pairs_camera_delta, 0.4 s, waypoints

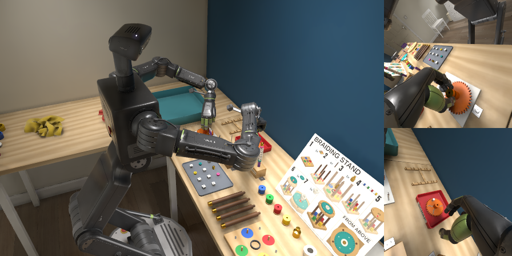R 290 34 1443, 1 82 57, 56 -48 68, 40, tips 15 19 124, 23 74 126, 6 75 125, -10 40 66, -22 39 60. L 72 -9 1632, 0 83 56, 14 -55 82, 16, tips 15 -29 124, 24 -59 125, 6 -61 124, -10 -43 56, -22 -41 51. Base. Camera 983, -1 -82 -57

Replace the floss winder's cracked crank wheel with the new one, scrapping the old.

R: position x=+0 y=+0 z=+0 grip=+1 thumb thumb_x=+0 thumb_y=+0 thumb_z=+0 middle middle_x=+0 middle_y=+0 middle_z=+0 ring ring_x=+0 ring_y=+0 ring_z=+0 little little_x=+0 little_y=+0 little_z=+0 | L: position x=+0 y=+1 z=+2 rotation rx=+0.2 ry=+35.7 rz=+24.3 grip=-15 thumb thumb_x=+2 thumb_y=-16 thumb_z=-5 index index_x=-2 index_y=+8 index_z=-3 middle middle_x=+0 middle_y=+6 middle_z=-3 ring ring_x=-1 ring_y=+0 ring_z=+0 little little_x=+0 little_y=+0 little_z=+0 | base forward=+0 left=+0 turn_left=+0.0
